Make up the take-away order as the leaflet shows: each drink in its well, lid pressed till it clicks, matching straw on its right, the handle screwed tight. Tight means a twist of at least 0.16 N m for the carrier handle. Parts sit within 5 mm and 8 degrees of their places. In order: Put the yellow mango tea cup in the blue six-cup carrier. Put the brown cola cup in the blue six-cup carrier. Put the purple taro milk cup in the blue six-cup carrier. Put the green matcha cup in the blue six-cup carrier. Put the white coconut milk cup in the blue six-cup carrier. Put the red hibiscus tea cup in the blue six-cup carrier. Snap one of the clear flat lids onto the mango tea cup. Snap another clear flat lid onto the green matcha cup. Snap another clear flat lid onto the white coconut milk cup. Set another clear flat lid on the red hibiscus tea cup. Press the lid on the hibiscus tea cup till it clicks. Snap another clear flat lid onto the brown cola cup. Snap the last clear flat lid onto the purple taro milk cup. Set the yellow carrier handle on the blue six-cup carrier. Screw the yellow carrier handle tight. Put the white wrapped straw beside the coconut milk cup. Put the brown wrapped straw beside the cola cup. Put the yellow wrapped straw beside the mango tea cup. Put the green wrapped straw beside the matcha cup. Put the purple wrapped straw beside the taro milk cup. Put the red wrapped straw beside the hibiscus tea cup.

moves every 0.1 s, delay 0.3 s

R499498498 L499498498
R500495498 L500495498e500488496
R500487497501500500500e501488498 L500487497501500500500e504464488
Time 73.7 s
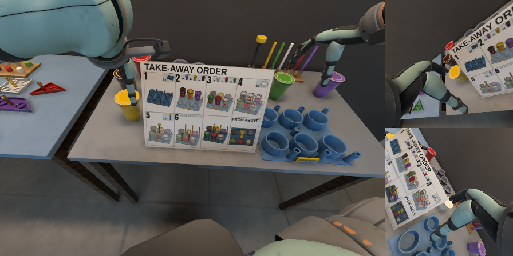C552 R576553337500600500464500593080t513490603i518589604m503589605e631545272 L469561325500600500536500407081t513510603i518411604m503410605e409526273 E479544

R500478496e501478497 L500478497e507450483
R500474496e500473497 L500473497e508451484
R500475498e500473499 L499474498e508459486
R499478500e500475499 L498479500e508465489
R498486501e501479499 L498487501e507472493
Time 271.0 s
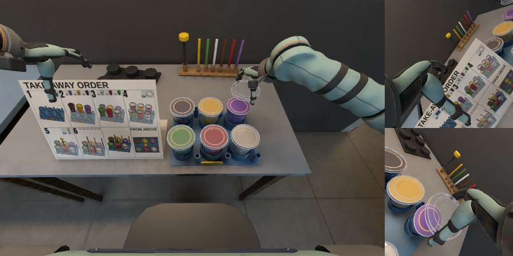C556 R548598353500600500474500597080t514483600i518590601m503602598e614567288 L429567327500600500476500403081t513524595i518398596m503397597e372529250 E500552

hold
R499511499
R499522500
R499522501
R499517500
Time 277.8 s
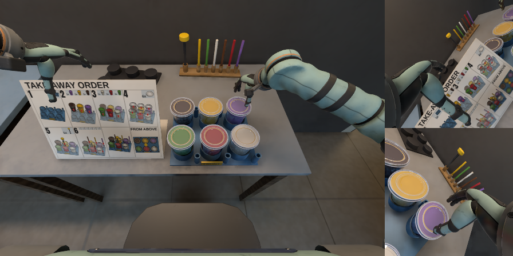C556 R547605354499600500473500596065t513501605i520579606m505579605e612571288 L428567327500600501476501403081t513524595i518398596m503397597e370529252 E500552

B541541546
B542541546
B539538543
B533532537
B525524528
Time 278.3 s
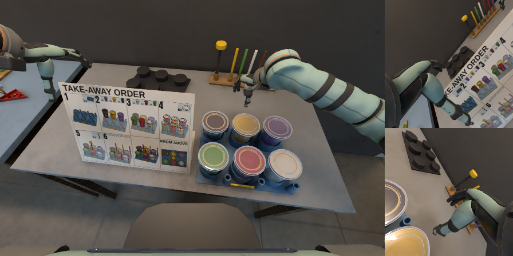C556 R547606354500600499473500596066t512500605i520579606m505579605e613571287 L428567327500600500476500403081t513524595i518398596m503397597e372529250 E500552

B515515517
hold
hold
hold
hold
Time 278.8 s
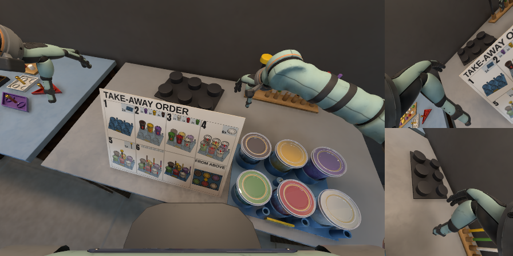C557 R548605352500600499473501596066t512500605i520579606m505579605e616571285 L429567326501600500476500403081t513524595i518398596m503397597e374529248 E500552

hold
hold
hold
hold
hold
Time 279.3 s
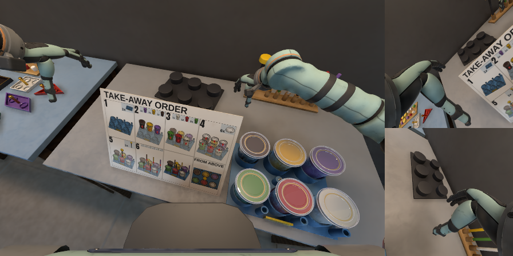C556 R547605354500600500473500596066t512500605i520579606m505579605e613571287 L428567327500600500476500403081t513524595i518398596m503397597e371529251 E500552

hold
R507494509500502500500
R513489520500503500500
R518485527500504500500
R523482532500506500500
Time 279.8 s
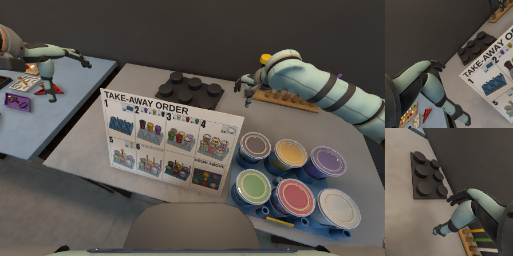C556 R547605354500600500474500596066t512500605i520579606m505579605e613570288 L428567327500600500476500403081t513524595i518398596m503397597e371529251 E500552

R525479535501506500500
R526479536501506500500
R526479537501506500500
R526479538501507500500
R526479537501507499500
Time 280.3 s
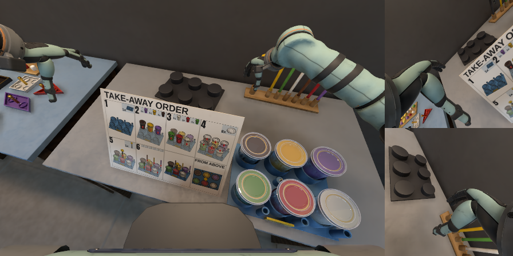C556 R559597371499600499483501598066t512500605i520579606m505579605e610565293 L428567327500600500476500403081t513524595i518398596m503397597e372529250 E500552

R525479536501506499500
R522481532501506499500
R519484527501505499500
R515488520502504499500
R510491513502503499500
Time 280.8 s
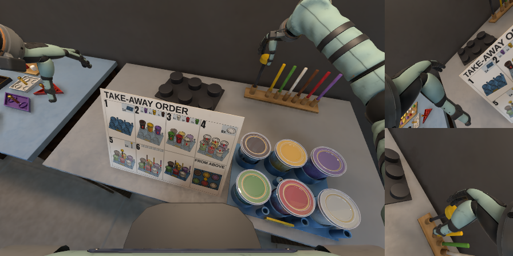C556 R572587390499600499493501600066t512500605i520579606m505579605e601559300 L428567327500600500476500403081t513524595i518398596m503397597e372529250 E500552

R506494506
hold
hold
hold
hold
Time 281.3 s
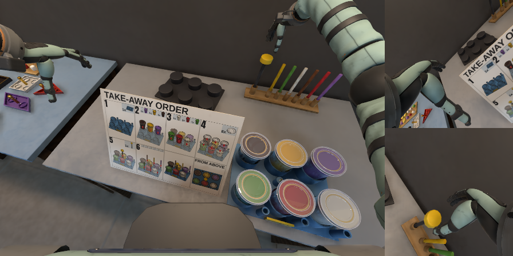C556 R578582400499600499499501600066t512500605i520579606m505579605e592553306 L428567327500600500476500403081t513524595i518398596m503397597e372529250 E500552

hold
hold
R501506499
R501514500
R501519500
R500521499
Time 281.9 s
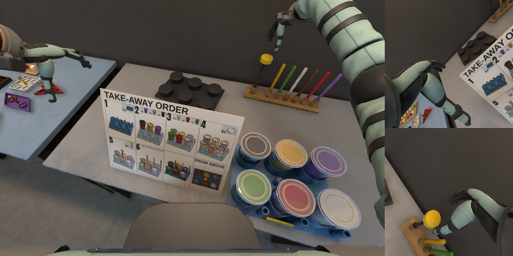C556 R579582400500600500500500600066t512500605i520579606m505579605e592553306 L428567327500600500476500403081t513524595i518398596m503397597e372529250 E500552

R500520498
R500516498
R500512498
R500507499
R501503499
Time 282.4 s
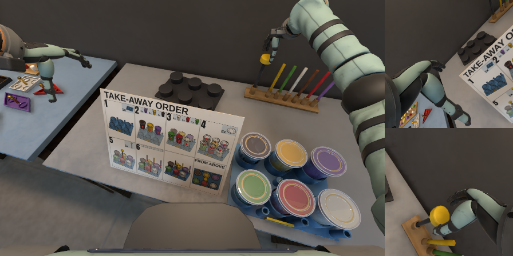C556 R579594401500600500500500600066t512500605i520579606m505579605e592559305 L428567327500600500476500403081t513524595i518398596m503397597e372529250 E500552

R501500498
hold
hold
hold
hold
